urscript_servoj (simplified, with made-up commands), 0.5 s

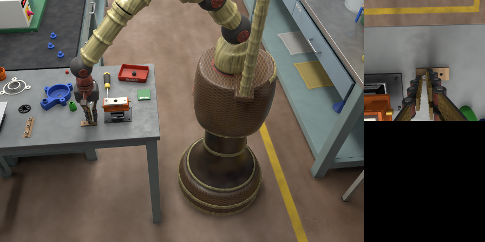R joints -29 37 20 80 0 41 106, 617 329 879, 2 1 -100, 97 23 2, 8. Torso joints 239. Base. Camera 140 1290 1974, 6 -67 -74, -99 -11 2
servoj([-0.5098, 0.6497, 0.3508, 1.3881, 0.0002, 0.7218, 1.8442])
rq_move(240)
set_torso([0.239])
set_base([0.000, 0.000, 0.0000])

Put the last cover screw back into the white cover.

servoj([-0.5105, 0.6273, 0.3444, 1.3971, -0.0006, 0.7416, 1.8457])
rq_move(255)
